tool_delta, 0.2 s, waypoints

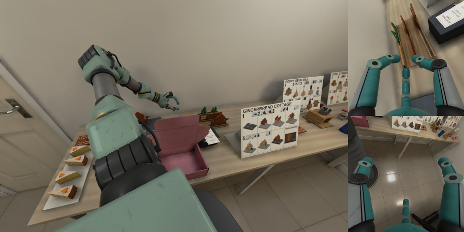R 376 193 -338, 30 65 70, 92 0 -39, 142, tips 0 -82 147, 71 41 147, -71 41 147. L 16 462 649, 78 58 24, 30 1 -96, 30, tips 0 23 147, 20 -11 146, -20 -11 146. Base. Head 62 40. Camera 1446, 0 64 76, 100 0 0

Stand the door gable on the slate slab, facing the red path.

R500501501 L500500501500500500501i500500500m500500500 B555486500
